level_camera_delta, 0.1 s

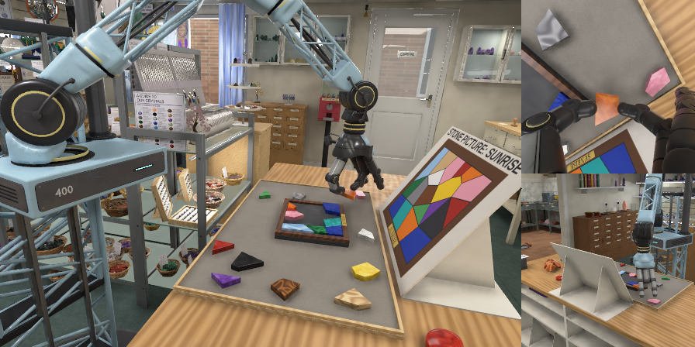R 271 327 897, 2 100 1, 83 -3 56, 31, tips 0 -30 158, 30 115 165, 0 25 161, -30 114 166. Camera 383, 1 30 95, 100 -4 0

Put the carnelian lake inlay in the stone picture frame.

R479493464500531500485t500502499i500500500m500496499r500500500
